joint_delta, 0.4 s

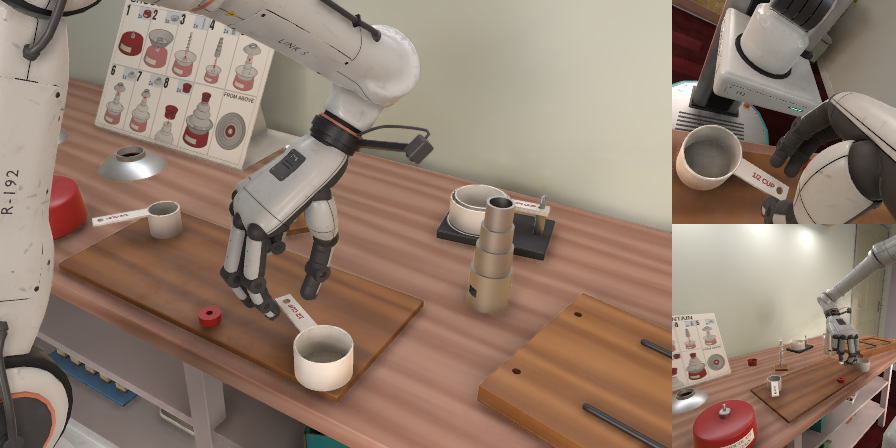R joints 10 14 107 -28 116 156, 420 -44 72, -1 0 -100, -88 47 1, 35, tips 21 38 176, 34 95 177, 9 95 178, -14 57 94, -31 55 85. Torso joints 388. Base. Camera -107 -448 553, 73 46 -50, 53 -85 0

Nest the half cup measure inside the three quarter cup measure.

R501507508513477509499t500500500l500500500
